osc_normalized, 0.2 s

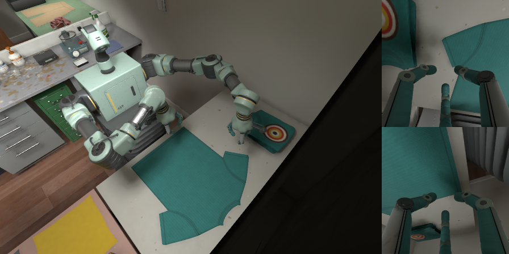R 365 86 139, 4 21 -98, -66 74 14, 41, tips 0 -28 147, 25 14 147, -25 14 147. L 635 259 145, 0 4 -100, 66 -75 -3, 42, tips 0 29 147, 25 -14 147, -25 -14 147. Base. Camera 896 -237 901, -48 39 -78, 69 72 -6

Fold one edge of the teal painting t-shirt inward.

[-0.018, 0.095, -0.098, 0.029, -0.023, 0.108, 0.41, 0.000, 0.000, 0.000, 0.000, 0.000, 0.000, 0.000, 0.000, 0.000, 0.045, -0.017, -0.096, 0.001, -0.004, 0.113, 0.41, 0.000, 0.000, 0.000, 0.000, 0.000, 0.000, 0.000, 0.000, 0.000, 0.000, 0.000, 0.000]
